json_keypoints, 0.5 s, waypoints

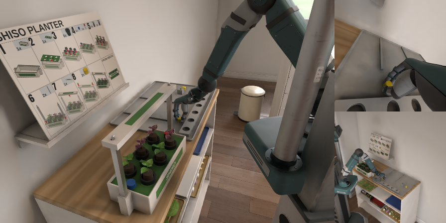R 406 382 883, -9 15 -98, 85 53 1, 13, tips 15 32 124, 21 59 125, 4 61 125. Base. Camera -466 497 1438, 86 -6 -51, -9 -100 -4
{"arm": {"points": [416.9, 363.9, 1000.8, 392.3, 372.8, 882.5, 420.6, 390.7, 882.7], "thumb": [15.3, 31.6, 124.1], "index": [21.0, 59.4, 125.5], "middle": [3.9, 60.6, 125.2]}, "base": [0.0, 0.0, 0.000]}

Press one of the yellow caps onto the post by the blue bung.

{"arm": {"points": [416.9, 364.0, 1001.6, 398.0, 376.5, 883.4, 414.9, 387.2, 883.5], "thumb": [16.9, 47.4, 118.8], "index": [21.0, 49.4, 121.5], "middle": [3.9, 54.6, 123.2]}, "base": [0.1, 0.0, 0.000]}
